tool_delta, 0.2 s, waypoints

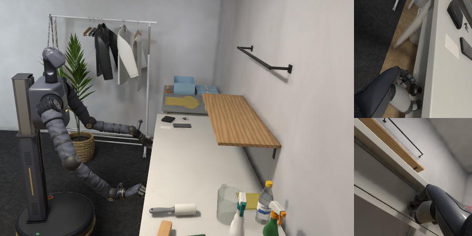R -91 1027 1450, 90 43 -9, 43 -90 -4, 0, tips 13 40 123, 22 49 125, 4 50 125, -12 51 122, -27 53 109. L -103 1014 2125, 94 29 -19, 7 -69 -72, 47, tips 15 -16 124, 21 -78 125, 4 -77 125, -12 -78 122, -28 -80 109. Base. Camera 1042, 2 35 94, 100 -6 0

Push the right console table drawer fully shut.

R499496491500500500500t500498500i501508501m500504500r500504500l500504500 L497499491499500500501t500501500i500500500m500500500r499500500l500501500 B500500500
